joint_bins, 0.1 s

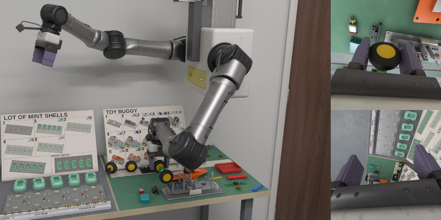R joints 92 -4 -55 43 58 -98 20, 703 20 1334, 29 11 -95, 34 -94 0, 94. L joints 40 27 -92 121 39 -92 4, 263 51 889, 0 0 -100, -100 -1 0, 54. Torso joints 486. Base. Camera 659 1392 1496, -29 -92 -25, -96 29 2

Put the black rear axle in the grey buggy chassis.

128 128 128 127 128 128 128 255 125 128 125 132 123 126 132 123 128 128 128 128
